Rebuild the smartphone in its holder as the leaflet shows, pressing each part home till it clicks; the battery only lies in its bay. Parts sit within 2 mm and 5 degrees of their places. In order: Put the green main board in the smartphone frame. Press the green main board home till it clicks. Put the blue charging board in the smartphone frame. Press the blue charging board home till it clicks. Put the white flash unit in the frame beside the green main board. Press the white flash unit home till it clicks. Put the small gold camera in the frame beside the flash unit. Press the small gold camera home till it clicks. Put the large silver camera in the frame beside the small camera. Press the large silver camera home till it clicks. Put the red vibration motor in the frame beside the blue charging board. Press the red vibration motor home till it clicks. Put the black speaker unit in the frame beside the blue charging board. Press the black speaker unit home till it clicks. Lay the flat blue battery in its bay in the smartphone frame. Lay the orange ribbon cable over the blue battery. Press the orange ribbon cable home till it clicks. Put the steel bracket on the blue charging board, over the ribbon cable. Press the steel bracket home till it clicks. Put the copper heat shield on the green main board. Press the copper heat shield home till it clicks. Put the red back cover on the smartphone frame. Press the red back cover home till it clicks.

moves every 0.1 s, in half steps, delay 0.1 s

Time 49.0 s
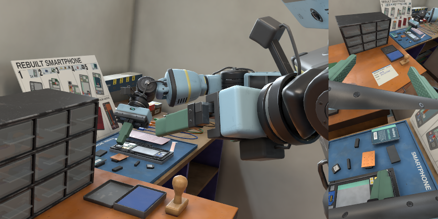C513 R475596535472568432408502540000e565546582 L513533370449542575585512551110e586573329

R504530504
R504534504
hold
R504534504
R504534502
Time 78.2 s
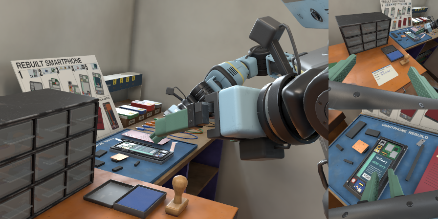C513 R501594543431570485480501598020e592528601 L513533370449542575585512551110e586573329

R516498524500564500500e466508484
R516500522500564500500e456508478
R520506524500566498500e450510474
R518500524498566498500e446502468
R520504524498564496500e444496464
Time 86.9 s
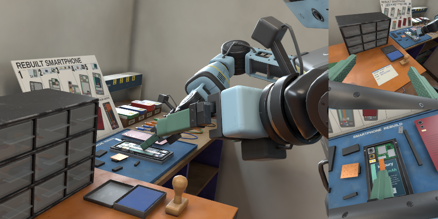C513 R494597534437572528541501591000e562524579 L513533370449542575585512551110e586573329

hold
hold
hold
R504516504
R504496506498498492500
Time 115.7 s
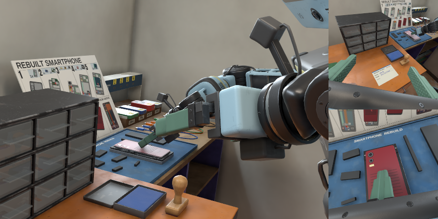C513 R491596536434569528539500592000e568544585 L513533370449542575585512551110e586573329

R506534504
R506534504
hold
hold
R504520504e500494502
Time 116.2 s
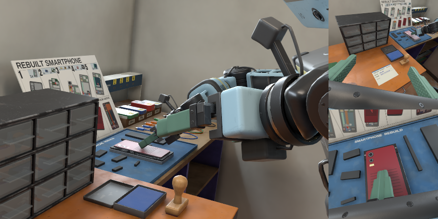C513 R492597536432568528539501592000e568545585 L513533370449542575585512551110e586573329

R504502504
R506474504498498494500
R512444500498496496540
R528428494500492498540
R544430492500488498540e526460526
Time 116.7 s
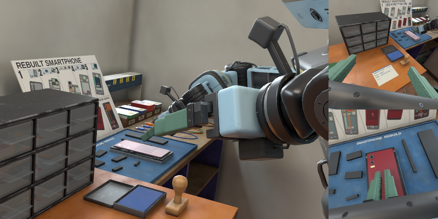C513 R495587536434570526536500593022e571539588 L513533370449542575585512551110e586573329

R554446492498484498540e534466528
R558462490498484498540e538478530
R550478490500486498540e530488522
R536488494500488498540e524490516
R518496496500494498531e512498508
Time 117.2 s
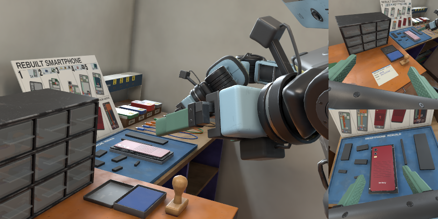C513 R509577534432572516523500597094e579533594 L513533370449542575585512551110e586573329

Re502498502
R500502500500500500500
hold
hold
hold
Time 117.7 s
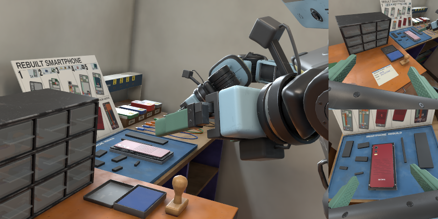C513 R509577533432572515522500597110e580533595 L513533370449542575585512551110e586573329

hold
hold
hold
hold
hold
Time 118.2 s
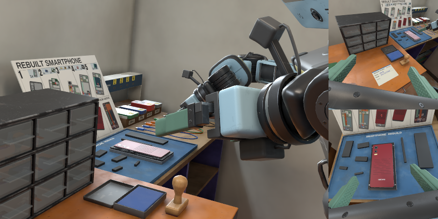C513 R509577533432572515522500597110e580533595 L513533370449542575585512551110e586573329

done
